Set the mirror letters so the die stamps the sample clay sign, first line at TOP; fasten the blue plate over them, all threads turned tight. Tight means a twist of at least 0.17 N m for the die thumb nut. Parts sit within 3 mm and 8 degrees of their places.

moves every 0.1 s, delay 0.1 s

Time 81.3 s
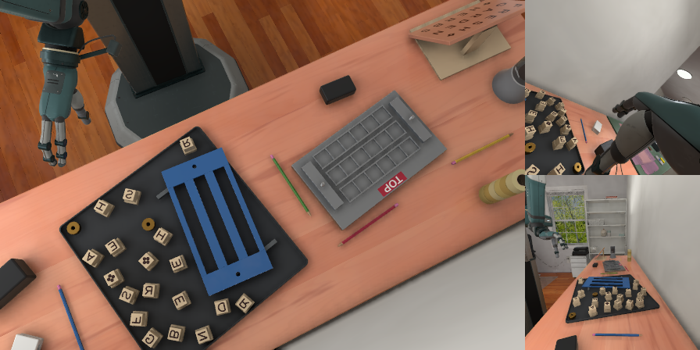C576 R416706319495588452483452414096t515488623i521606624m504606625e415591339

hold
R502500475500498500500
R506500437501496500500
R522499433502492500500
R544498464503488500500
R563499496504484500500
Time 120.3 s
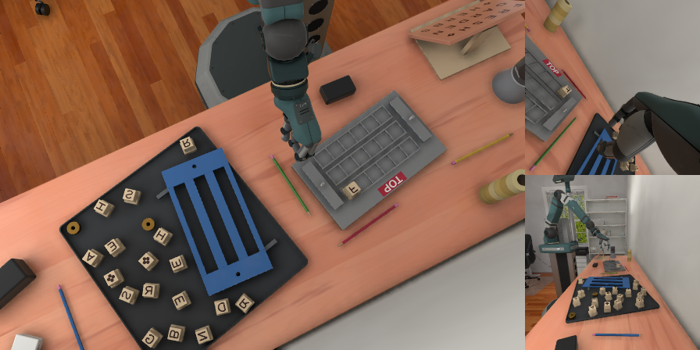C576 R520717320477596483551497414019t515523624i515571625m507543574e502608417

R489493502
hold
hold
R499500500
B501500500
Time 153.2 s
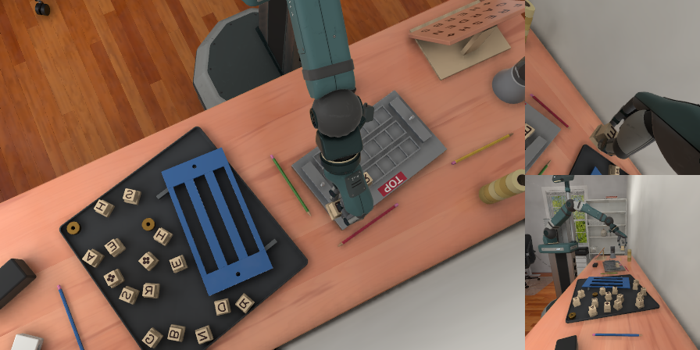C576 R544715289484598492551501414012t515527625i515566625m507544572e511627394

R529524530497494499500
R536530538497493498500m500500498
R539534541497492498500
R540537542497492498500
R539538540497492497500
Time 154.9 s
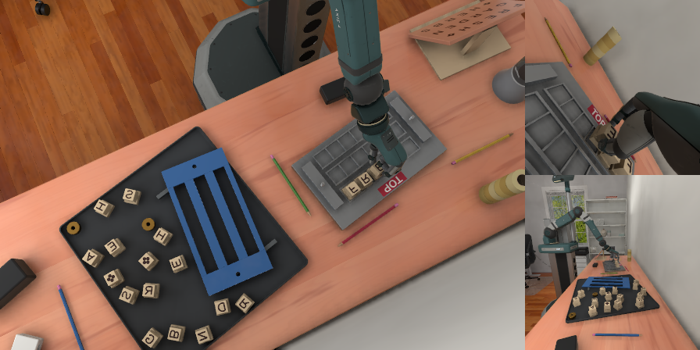C576 R575758320493598480568490428012t515528625i515565625m507544570e529638394

R498505499501503498500
R498506499
R499505500
hold
R500501501
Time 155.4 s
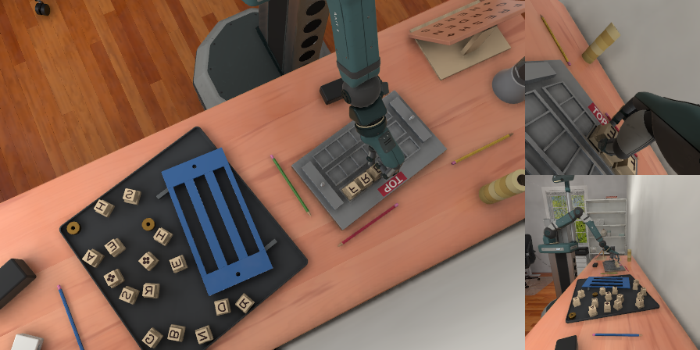C576 R574760320494598481566489426012t515528625i515565625m507544570e529639393

R500500501
R500501502
R500503500503500502500
R501504498505500503500
R501503497505500503500
R500502498
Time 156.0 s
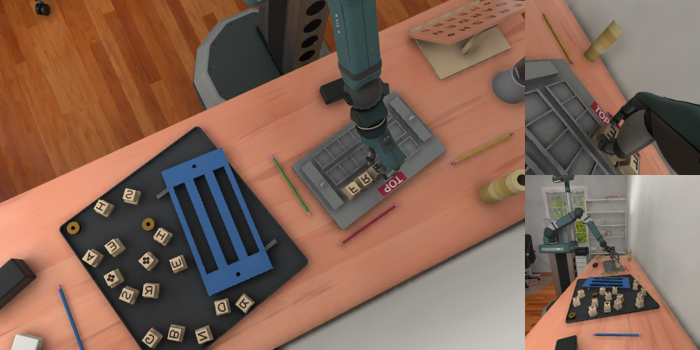C576 R574761320492598484566493426012t515528625i515565625m507544570e530640392

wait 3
Rt500502500i500498500
Rt500501500i500500501
Rt500498500i500502500
R500501499t500496500i500504500
Rt500495500i500504499
R500500500m500500501
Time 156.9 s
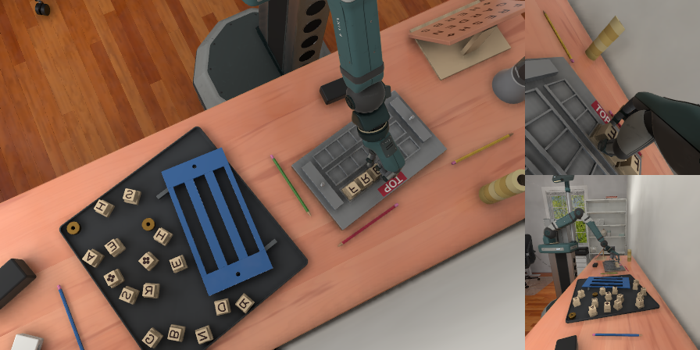C576 R574762319491599487566496425015t515526625i515567626m507544570e530641392

Rm500500502
Rm500500503
R500496500m500500503
R500488500
R498477500m499500502
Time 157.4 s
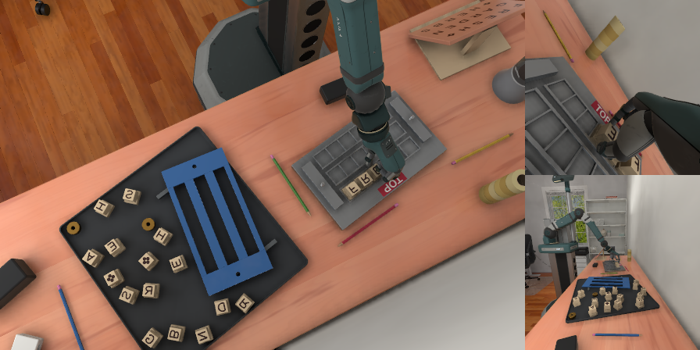C576 R575762319491599487566496425020t515522625i515570625m507543572e530641392

R495467499500501500500
R485462495501503500500
R471463489501506500500
R457466484501508500500
R448468481501510501500
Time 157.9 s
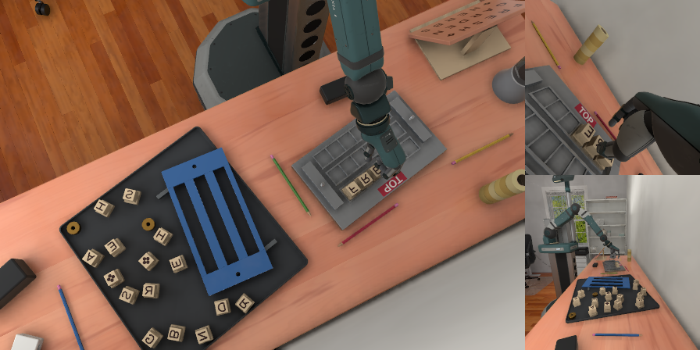C576 R569746317490599487563496423020t515522625i516571625m506543574e524630397

R443470480501511501500
R441471480501511501500
R440472479501511501500
R440472479501511500500
R440472479501512500500
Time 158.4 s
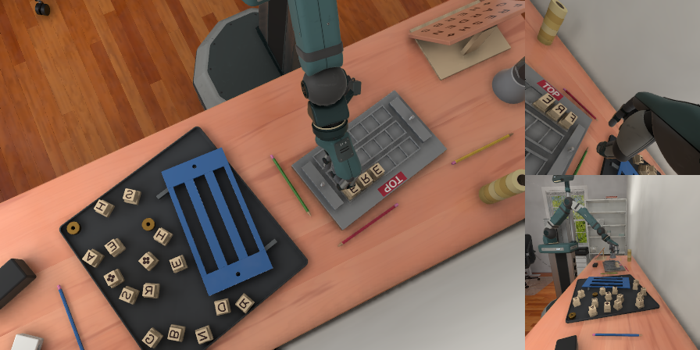C576 R541731308488599491548498412020t515522625i516571625m506543574e510622400

R440472479501511500500
R442474480501510501500
R446476481501509501500
R456480485501508500500
R468485490500506500500
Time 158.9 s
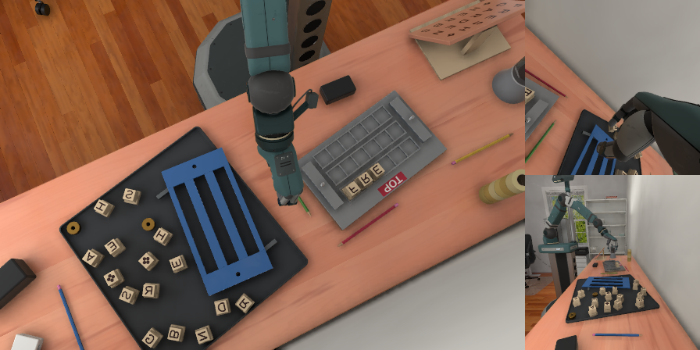C576 R513718297486599495531500405020t515522625i516571625m506543574e499618401

R480492494
hold
R497499499
R499500500500500500500
hold
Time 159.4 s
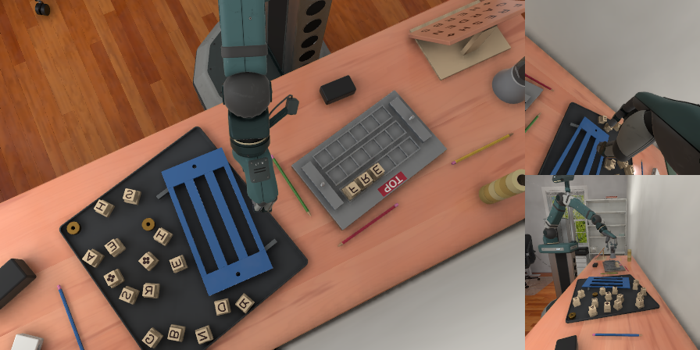C576 R504713294486599496525500403020t515522625i516571625m506543574e496618400

R495502501500501500500t500494500i499507501
R489505502500502500500
R478510503500504500500i500506500
R466516505499506500500
R454522506499508500500
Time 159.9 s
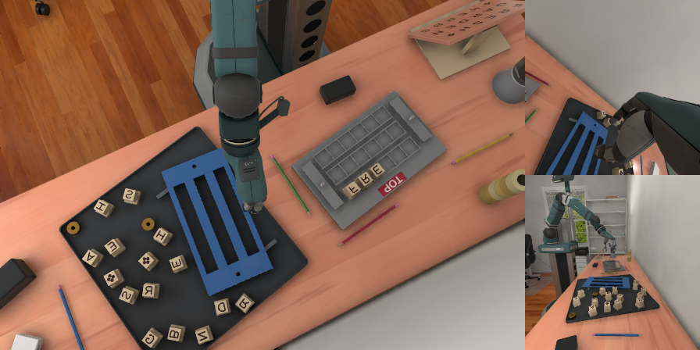C576 R498716295486599497521500402029t515517625i515577626m506543574e494618400

R446526508499510500500
R441528508500510500500
R440527508499511500500
R440528509499511500500
R440528509499511501500
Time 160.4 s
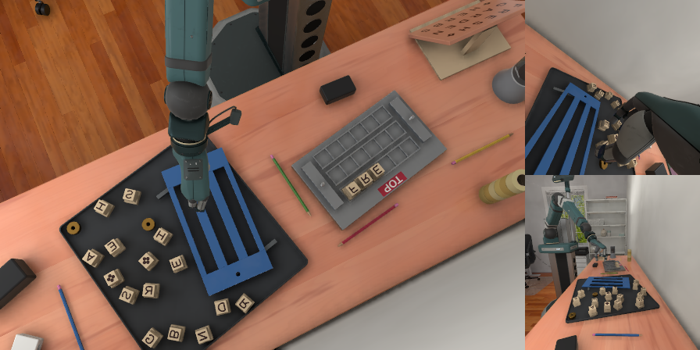C576 R470730299486599498504498400029t515517625i515578625m506543574e484622397

R439528508499510501500
R439528508499510501500
R442529508499510501500
R446529508499509500500
R454529507499508500500
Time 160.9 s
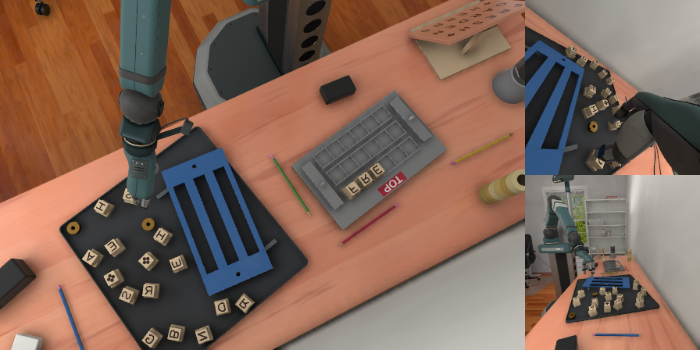C576 R441744303485599499486497401029t515517625i515578625m506543574e471630392

R463531506499506500500
R475530504500504501500
R488525502
R496517501
hold
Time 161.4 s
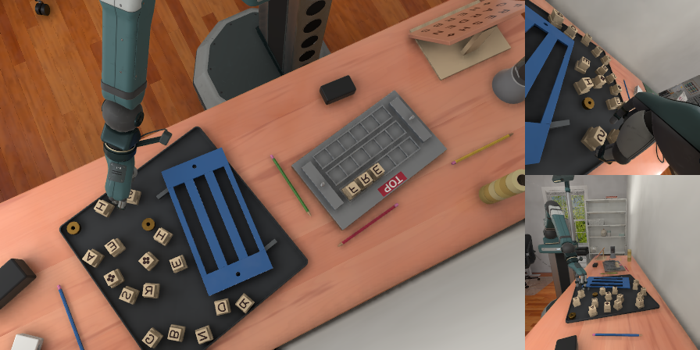C576 R428759304485599500478497402029t515517625i515578625m506543574e462641388

R500502501
hold
hold
R500504499t501507500i500495500
R500510499500499501500
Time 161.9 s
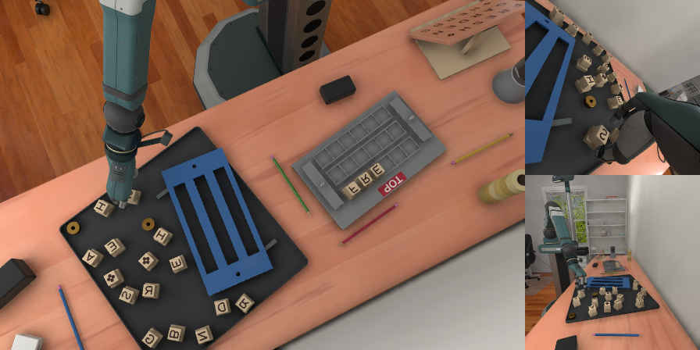C576 R428760305484599500478497402029t515517625i515578625m506543574e462642387

R501513499t501507500i500495500
R501512499499499501500t500505500i500495500
R500507499t500505500i500495500
Rt500505500i500495500
Rt500505500i500495500
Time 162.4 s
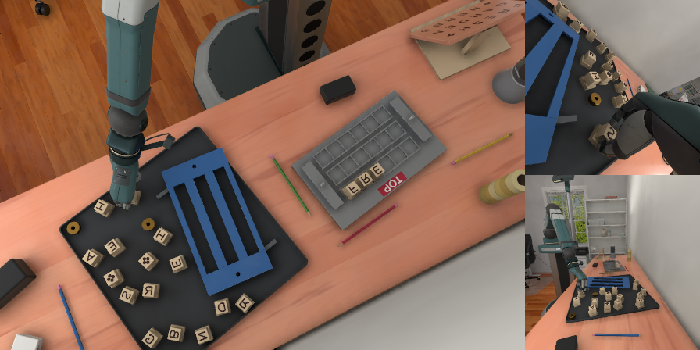C576 R428765304483599499480496402016t516526625i516570625m506543574e461646385

Rt499505500i499495500
Rt499502500i499497500
R500499500t500501499i500499499m500500499
R500493500
R500485500
R500473501i500499500m500500499
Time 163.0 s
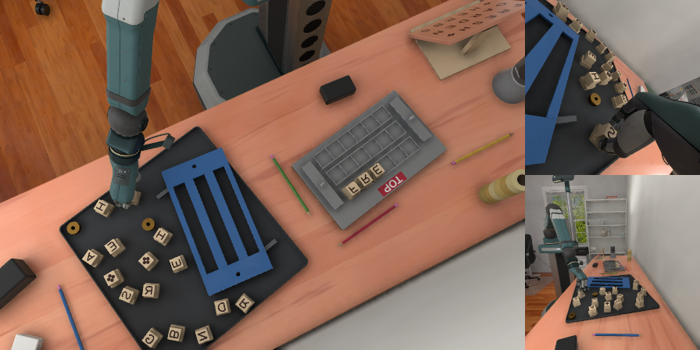C576 R428764304483599499480496402012t515529625i515567625m506543574e462646386

R502465501501499500500
R511462499501498500500
R522464497501496500500
R535467496500494500500
R545468494500492500500
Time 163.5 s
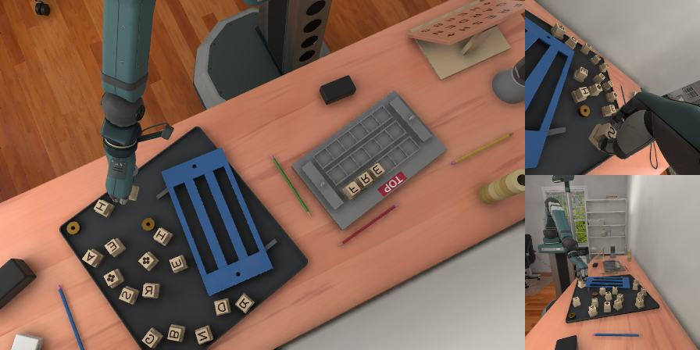C576 R432748304483599499483496402012t515529624i515568625m506544573e466634391

R552470494501491499500
R556472493502490499500
R558474493501490499500
R558474493501490500500
R559474493501490500500
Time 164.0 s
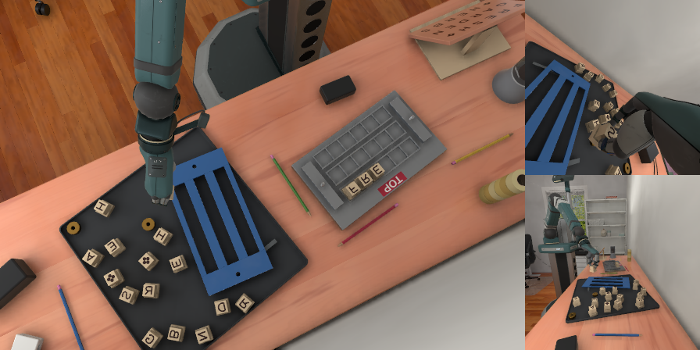C576 R458733300483599498498497400012t515529624i515568625m506544573e478624396

R559474492501490500500
R559475492501490500500
R558475492501490500500
R554477493501491500500
R547480495501492500500
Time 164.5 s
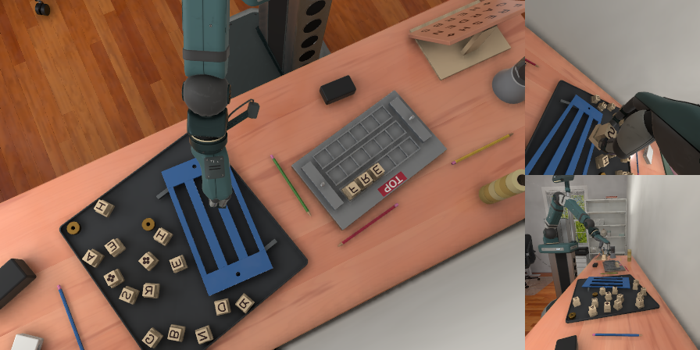C576 R486720297484599496517499401012t515529624i515568625m506544573e490619400

R536485496500494500500
R524490497500496500500
R513495499
hold
hold
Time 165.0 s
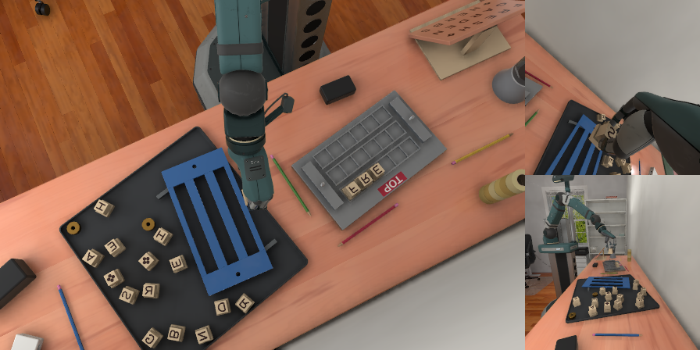C576 R502713295484599496526500403012t515529624i515568625m506544573e495618401

hold
R500500500500500500500 B499500500
B490500500
B476500500
B462500499
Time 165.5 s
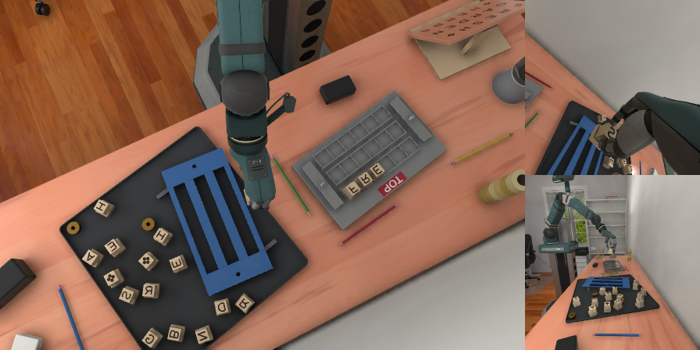C576 R503713295485599496526500404012t515529624i515568625m506544573e496618402

B459500499
B467500499
B484500500
hold
hold
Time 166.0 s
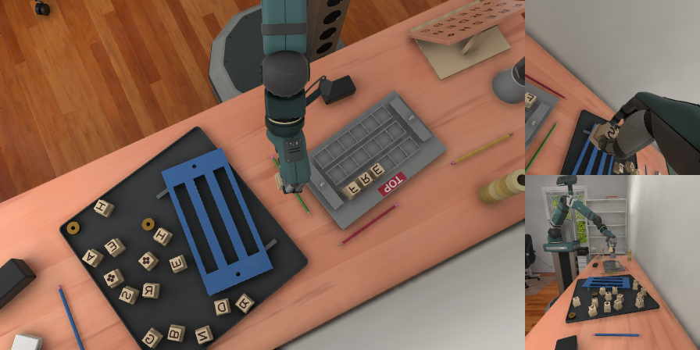C576 R518713303484599496526500403012t515529624i515568625m506544573e510618409

hold
hold
hold
hold
hold
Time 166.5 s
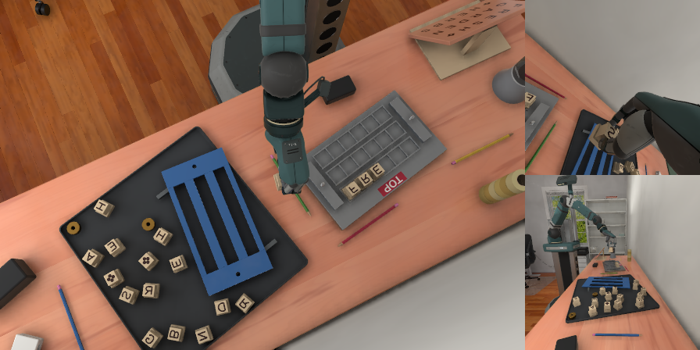C576 R517713302485599496526500403012t515529624i515568625m506544573e510618409

hold
R506502503500499500500t500502500i500497500m500500499
R515506506499498500500i500497499m500500498
R528511510498496499500t501503499m500500497
R538516514498494499500t501504499i500497499
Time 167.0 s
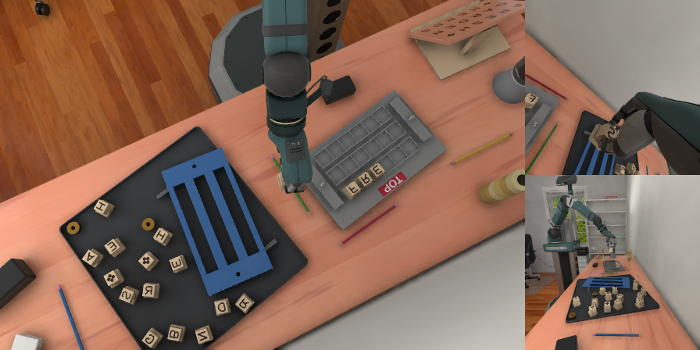C576 R520714303485599495528499404012t515529624i515567626m506544572e511617409

R547520518498492499500
R553522520498491499500
R556523521497491498500
R557523521497491498500
R557523521497490498500
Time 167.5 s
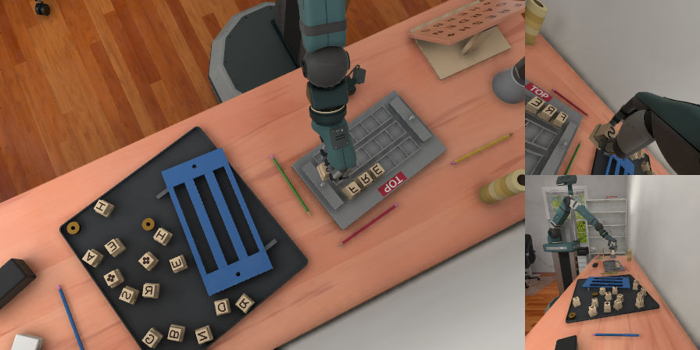C576 R543724312488599489540495409011t516529624i515567625m506544570e519618410

R557524521498490498500
R555526521498491497500
R552528520498492497500
R544529517498493498500
R536531514499494498500
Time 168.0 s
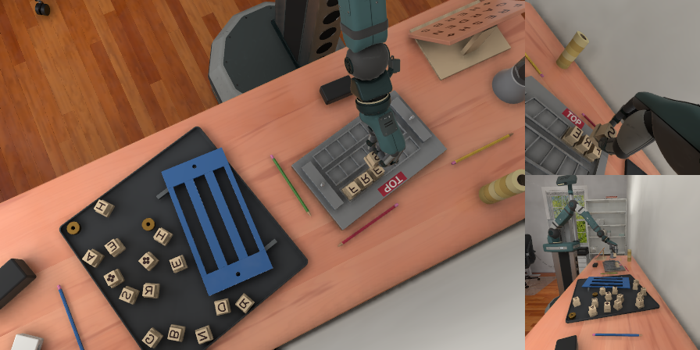C576 R570737322494598483554489416011t516529624i515567625m506544570e531623408

R524534509499496499500
R514537505
R506533502
R502523501
R500511501
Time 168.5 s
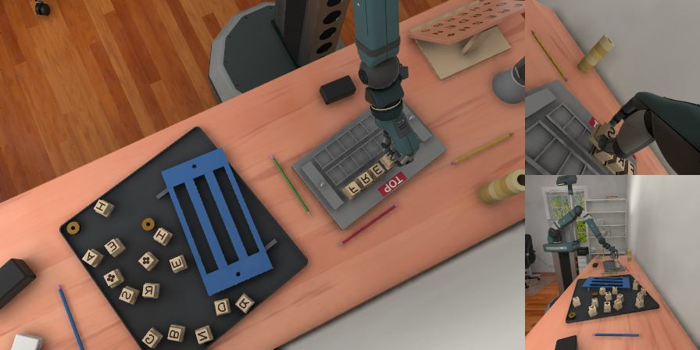C576 R581754325496598482559488420011t516529624i515567625m506544570e539634402

R500504501t499503500
R500500501500500500500
hold
hold
R500500500
